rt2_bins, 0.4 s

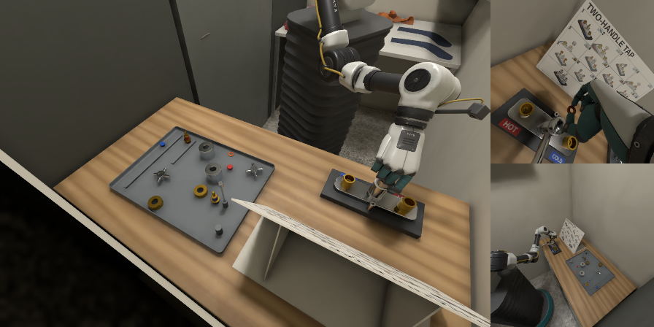R 588 -367 140, 0 0 -100, 62 -79 0, 7, tips 18 31 107, 18 62 109, 7 44 64, -10 42 58, -22 41 52. Base. Camera 710 -798 589, -59 27 -76, 47 88 -4

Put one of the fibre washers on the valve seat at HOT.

0 161 170 96 127 129 137 255 128 128 128 128 128 128 128 128 128 128 128 128 128 128 128 128 128 128
